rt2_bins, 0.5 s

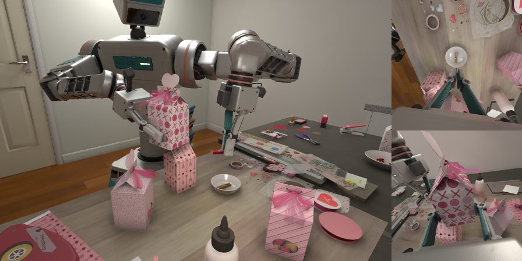R 559 400 943, 24 91 -34, 97 -26 0, 71. L 477 539 883, 9 -8 -99, 72 69 1, 4. Camera 1026 664 1133, -87 -35 -33, -38 92 3

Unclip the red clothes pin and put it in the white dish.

0 128 128 128 128 128 128 134 118 130 67 125 127 151 255
